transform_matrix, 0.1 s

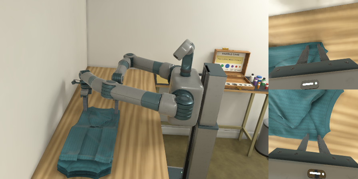R 483 -142 27, -1 0 -100, 9 -100 0, 38. L 708 -136 27, 0 0 -100, 10 -100 0, 38. Base. Camera 264 1439 977, 6 -90 -44, -99 -9 6
right matrix: 0.996 0.093 -0.006 0.483 0.093 -0.996 -0.004 -0.142 -0.006 0.004 -1.000 0.027; gripper: 0.038
left matrix: 0.995 0.096 0.005 0.708 0.096 -0.995 -0.002 -0.136 0.004 0.003 -1.000 0.027; gripper: 0.038
base: 0.000 0.000 0.000

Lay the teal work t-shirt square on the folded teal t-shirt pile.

right matrix: 0.996 0.093 -0.006 0.481 0.093 -0.996 -0.004 -0.142 -0.006 0.004 -1.000 0.020
left matrix: 0.995 0.096 0.005 0.707 0.096 -0.995 -0.002 -0.136 0.005 0.003 -1.000 0.022
